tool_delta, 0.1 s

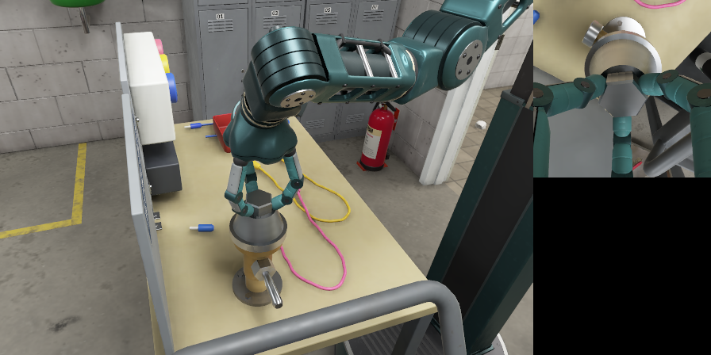R -3 379 452, -1 100 1, 38 1 -92, 33, tips 0 -24 151, 22 13 151, -21 12 151. Camera 583, 2 60 80, 100 -3 0

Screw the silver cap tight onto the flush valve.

R500501498500500517485t500530483i462478471m537479472
